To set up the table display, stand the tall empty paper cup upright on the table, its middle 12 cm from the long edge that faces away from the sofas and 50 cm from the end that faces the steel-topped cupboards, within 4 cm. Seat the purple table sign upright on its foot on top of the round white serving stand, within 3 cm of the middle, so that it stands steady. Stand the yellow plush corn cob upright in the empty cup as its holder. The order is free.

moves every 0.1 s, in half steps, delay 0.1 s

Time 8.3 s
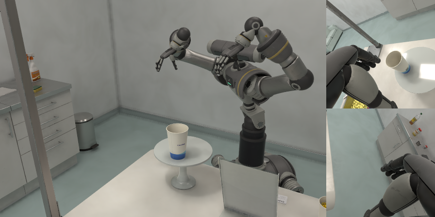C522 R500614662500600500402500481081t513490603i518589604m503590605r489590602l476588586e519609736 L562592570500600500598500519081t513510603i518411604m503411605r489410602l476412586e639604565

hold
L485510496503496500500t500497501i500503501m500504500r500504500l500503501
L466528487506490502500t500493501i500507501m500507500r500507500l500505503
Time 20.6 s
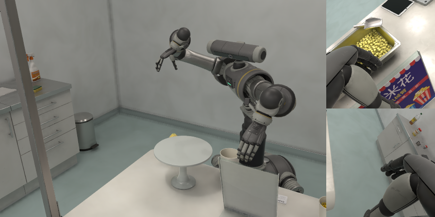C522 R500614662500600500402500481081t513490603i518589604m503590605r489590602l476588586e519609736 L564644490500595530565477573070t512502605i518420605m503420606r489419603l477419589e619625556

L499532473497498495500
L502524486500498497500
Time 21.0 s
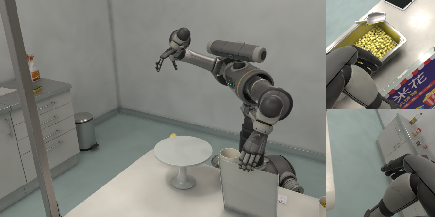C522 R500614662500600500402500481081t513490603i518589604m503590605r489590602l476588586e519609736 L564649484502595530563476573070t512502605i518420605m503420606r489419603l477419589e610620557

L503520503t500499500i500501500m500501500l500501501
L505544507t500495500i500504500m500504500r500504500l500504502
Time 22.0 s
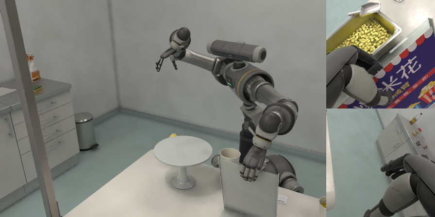C522 R500614662500600500402500481081t513490603i518589604m503590605r489590602l476588586e519609736 L566665488502596529563476574029t512482605i518440606m503440606r489439603l477438592e623633555

Lt501495499i500505499m500504499r500506500l500505500
Lt500497500i500503500m500503500r500503500l500502500
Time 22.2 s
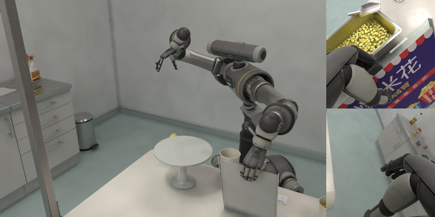C522 R500614662500600500402500481081t513490603i518589604m503590605r489590602l476588586e519609736 L566665488502596529563476574028t513482605i517441606m503441606r489440603l477439592e623633555

Lt500495500i500505500m500505500r500506500l500505500
Li500504500m500505500r500506500l500505500
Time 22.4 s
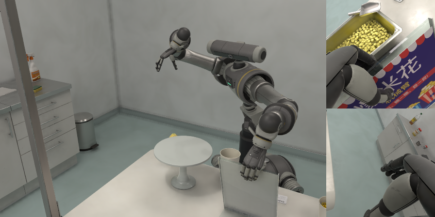C522 R500614662500600500402500481081t513490603i518589604m503590605r489590602l476588586e519609736 L566665488502596529563476574022t513479604i517444605m503443605r489443603l477441592e623633555

Lt500496500i500505500m500506500r500506500l500505500
Lt500496500i500505500m500505500r500506499l500505500
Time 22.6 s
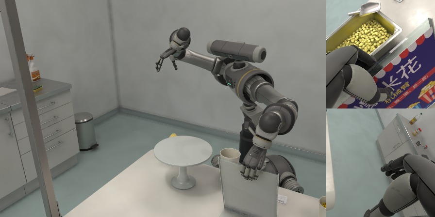C522 R500614662500600500402500481081t513490603i518589604m503590605r489590602l476588586e519609736 L566665488502596529563476574017t513477605i517447605m503447605r489447603l477445592e623633555

Lt500495500i500505500m500505500r500506499l500505500
Lt500495500i500505500m500506500r500506500l500505500
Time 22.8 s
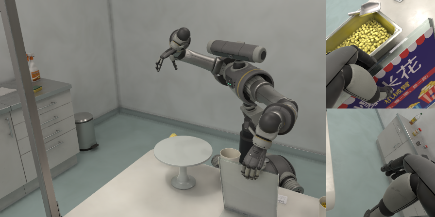C522 R500614662500600500402500481081t513490603i518589604m503590605r489590602l476588586e519609736 L566665488502596529563476574012t513474605i517450605m503450606r489451602l477447592e623633555

Lt500495500i500505500m500506500r500505500l500506500
Lt500495500i500500499m500506500r500504500l500506500
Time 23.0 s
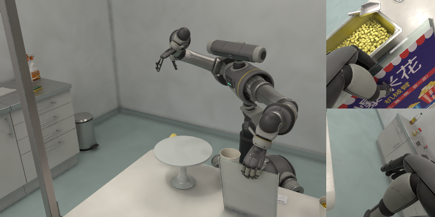C522 R500614662500600500402500481081t513490603i518589604m503590605r489590602l476588586e519609736 L566665488502596529563476574006t513471605i518452606m503453606r489454602l477451592e623633555

Lt500495500i500499500
Lt501486495i500509497m500504498r500504500l500505500
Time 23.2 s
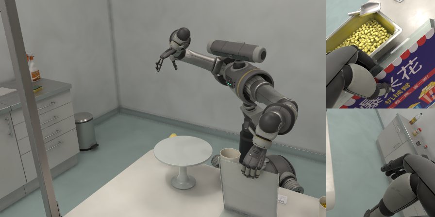C522 R500614662500600500402500481081t513490603i518589604m503590605r489590602l476588586e519609736 L566665488502596529563476574004t513470605i518452605m503455606r489457602l477455592e623633555

L500502500t503472485i499517493m501508494r501505498
Lt505463476i498522489m501512492r501507497
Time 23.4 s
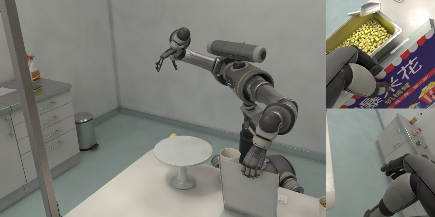C522 R500614662500600500402500481081t513490603i518589604m503590605r489590602l476588586e519609736 L566665488502596529563476574001t513469605i518454605m503455606r489457603l477457592e623633555

hold
Li497522489l500502500
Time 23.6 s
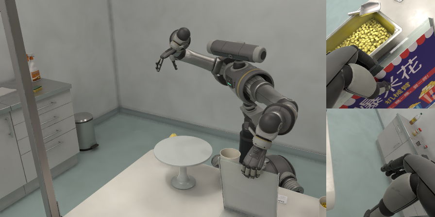C522 R500614662500600500402500481081t513490603i518589604m503590605r489590602l476588586e519609736 L566665488502596529563476574000t514467604i518454605m504456605r489458602l477458592e623633555

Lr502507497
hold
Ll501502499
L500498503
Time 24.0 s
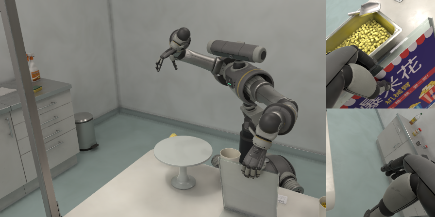C522 R500614662500600500402500481081t513490603i518589604m503590605r489590602l476588586e519609736 L566665488502596529563476573000t514467604i518455606m505456605r490458602l476459592e623633555

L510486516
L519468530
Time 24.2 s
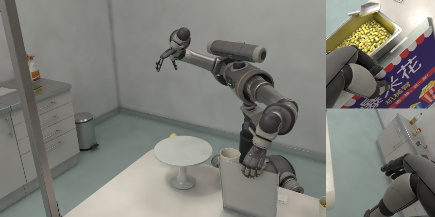C522 R500614662500600500402500481081t513490603i518589604m503590605r489590602l476588586e519609736 L566665488502596530563476573000t514467604i518454606m505456605r490459602l477460592e623634555

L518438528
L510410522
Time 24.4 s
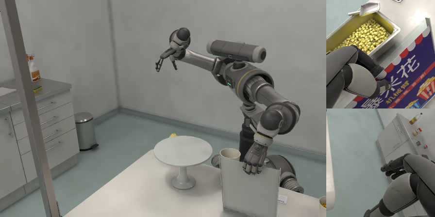C522 R500614662500600500402500481081t513490603i518589604m503590605r489590602l476588586e519609736 L568662491502596529563476574000t515467604i518454606m505456605r490460602l477461591e626638555

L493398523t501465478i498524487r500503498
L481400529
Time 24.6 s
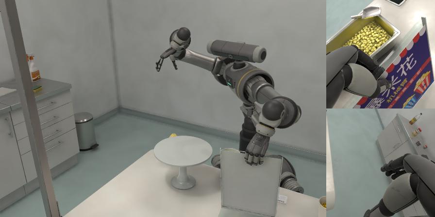C522 R500614662500600500402500481081t513490603i518589604m503590605r489590602l476588586e519609736 L569652493502596529563476574000t517467604i518453606m505457605r490461601l477461591e626636555

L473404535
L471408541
